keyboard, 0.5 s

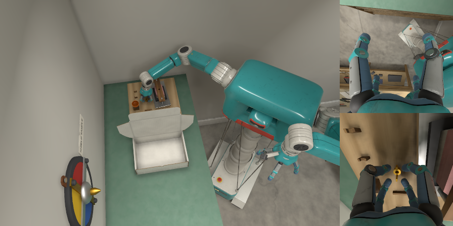R -200 1414 1005, -11 99 -1, 75 8 -66, 36, tips 0 -24 123, 25 0 123, 0 25 123, -25 0 123. L 388 923 348, 0 100 0, -85 0 53, 126, tips 0 73 123, 73 0 123, 0 -73 123, -73 0 123. Base. Camera 2310, -2 85 53, 100 2 0

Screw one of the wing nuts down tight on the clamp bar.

R> f11 x15 thumb 0 6 -1 index -7 0 -1 middle 0 -7 -1 ring 7 0 -1
